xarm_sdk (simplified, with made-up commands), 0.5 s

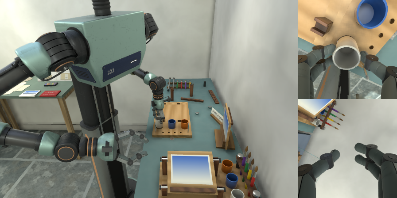R 343 -182 311, 70 69 -19, -23 47 85, 26, tips 0 -22 146, 12 21 147, -12 21 147. L 110 257 79, 0 0 -100, 84 -54 0, 39, tips 0 28 145, 12 -28 146, -12 -28 146. Base. Camera 678 -563 767, -54 69 -48, 81 58 -6
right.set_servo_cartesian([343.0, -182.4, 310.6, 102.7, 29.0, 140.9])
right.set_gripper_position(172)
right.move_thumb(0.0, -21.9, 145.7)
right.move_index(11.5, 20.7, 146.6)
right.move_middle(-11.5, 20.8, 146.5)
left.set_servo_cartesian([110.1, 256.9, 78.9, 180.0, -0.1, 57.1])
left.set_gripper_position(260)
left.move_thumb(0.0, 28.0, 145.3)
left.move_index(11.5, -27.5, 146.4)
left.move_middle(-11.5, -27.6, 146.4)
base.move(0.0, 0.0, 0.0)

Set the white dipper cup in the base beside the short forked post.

right.set_servo_cartesian([343.0, -182.1, 310.7, 102.8, 29.0, 140.9])
right.set_gripper_position(175)
right.move_thumb(0.0, -22.0, 146.0)
right.move_index(11.5, 21.0, 146.7)
right.move_middle(-11.5, 21.1, 146.6)
left.set_servo_cartesian([109.6, 256.7, 68.4, 180.0, -0.1, 57.1])
left.set_gripper_position(162)
left.move_thumb(0.0, 14.4, 141.5)
left.move_index(11.5, -17.0, 143.6)
left.move_middle(-11.5, -17.1, 143.6)
